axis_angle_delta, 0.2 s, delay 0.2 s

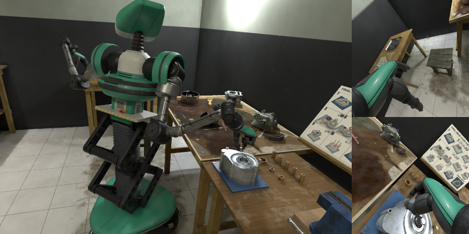R 29 -602 105, 6 -3 -100, 81 -59 7, 2, tips 16 35 124, 16 59 126, 6 45 70, -10 42 62, -21 41 55. L 241 677 226, 0 0 -100, -100 0 0, 96, tips 15 12 123, 21 -106 124, 4 -106 125, -13 -107 122, -28 -104 102. Base. Camera -838 -746 581, 81 44 -39, 50 -86 6

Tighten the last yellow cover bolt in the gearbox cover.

right position: 0.0 0.0 0.0; gripper: 0.1; thumb: -1.1 0.2 0.0; index: 1.1 -0.2 0.0; middle: 0.0 0.0 0.0; ring: 0.0 0.0 -0.1; little: 0.0 0.0 0.0
base: 0.0 0.0 0.0
